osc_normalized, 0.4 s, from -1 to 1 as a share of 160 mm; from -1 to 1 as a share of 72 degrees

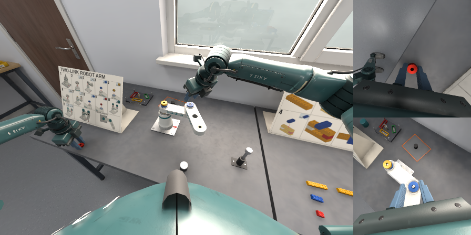R 550 -61 235, 40 25 -88, 54 -84 0, 35. L 451 483 17, 1 0 -100, 100 4 1, 25. Base. Head 0 45. Camera 111 0 551, 71 0 -71, 0 -100 0

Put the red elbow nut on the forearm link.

[0.008, -0.074, 0.001, 0.010, -0.017, 0.010, -0.23, 0.000, -0.003, 0.059, 0.000, 0.000, 0.000, 0.74, 0.000, 0.000, 0.000, 0.000, 0.000]
